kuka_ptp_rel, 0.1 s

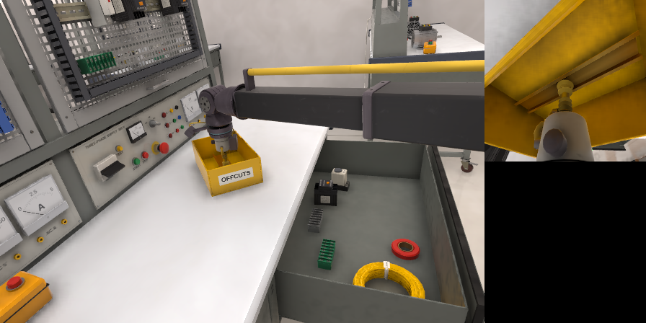R joints -68 87 290 284 0 -87 140, 449 974 818, 0 0 -100, 95 30 0, 0. Torso joints 574. Camera -257 604 1224, 82 37 -45, 35 -93 -13

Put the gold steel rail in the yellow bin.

PTP_REL {A1 0.00, A2 -0.12, A3 0.1, A4 0.1, A5 0.00, A6 0.12, A7 0.00}
